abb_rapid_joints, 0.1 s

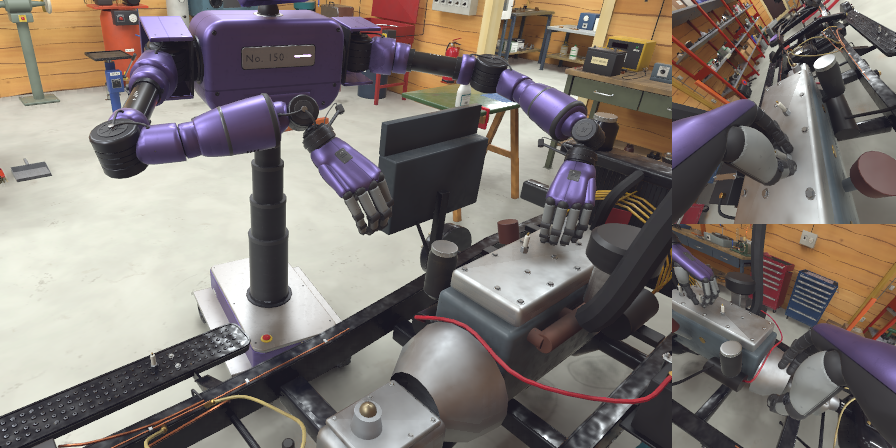R joints 77 29 -76 113 50 -70 73, 713 34 1019, -6 31 -95, 96 28 3, 66, tips 26 36 218, 37 128 220, 7 128 219, -22 129 212, -48 132 191. L joints 86 57 -97 59 128 -60 -68, 855 644 893, -1 0 -100, -55 83 1, 17, tips 26 -60 218, 37 -103 220, 7 -103 220, -22 -105 212, -48 -107 192. Torso joints 494. Camera 1799 -674 1677, -77 43 -47, 46 88 5
T_ROB_R: MoveAbsJ [76.7,29.1,-76.4,112.8,49.6,-69.8,73.5], vmax, fine, tool0;
T_ROB_R: g_MoveTo 65.7;
T_ROB_R: Set_thumb [26.3,36.0,217.9];
T_ROB_R: Set_index [36.6,127.9,219.7];
T_ROB_R: Set_middle [6.8,127.9,219.3];
T_ROB_R: Set_ring [-21.8,128.8,212.5];
T_ROB_R: Set_little [-47.7,132.1,191.2];
T_ROB_L: MoveAbsJ [85.8,57.4,-96.5,58.7,128.0,-59.7,-68.3], vmax, fine, tool0;
T_ROB_L: g_MoveTo 16.6;
T_ROB_L: Set_thumb [26.4,-59.9,217.6];
T_ROB_L: Set_index [36.8,-102.8,219.9];
T_ROB_L: Set_middle [7.2,-102.8,219.8];
T_ROB_L: Set_ring [-22.3,-105.4,212.3];
T_ROB_L: Set_little [-48.1,-107.1,191.5];
Set_torso [493.8];

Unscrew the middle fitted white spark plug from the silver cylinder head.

T_ROB_R: MoveAbsJ [76.7,29.1,-76.3,112.9,49.6,-69.9,73.6], vmax, fine, tool0;
T_ROB_R: g_MoveTo 66.2;
T_ROB_R: Set_thumb [26.3,35.5,217.5];
T_ROB_R: Set_index [36.4,127.1,220.0];
T_ROB_R: Set_middle [6.6,127.8,219.6];
T_ROB_R: Set_little [-47.7,132.2,191.2];
T_ROB_L: MoveAbsJ [88.3,60.1,-100.5,64.5,126.2,-52.5,-59.3], vmax, fine, tool0;
T_ROB_L: g_MoveTo 9.2;
T_ROB_L: Set_thumb [26.4,-63.9,217.6];
T_ROB_L: Set_index [36.8,-96.8,218.9];
T_ROB_L: Set_middle [7.2,-100.8,218.8];
T_ROB_L: Set_ring [-22.3,-101.4,212.3];
T_ROB_L: Set_little [-48.1,-101.1,191.6];
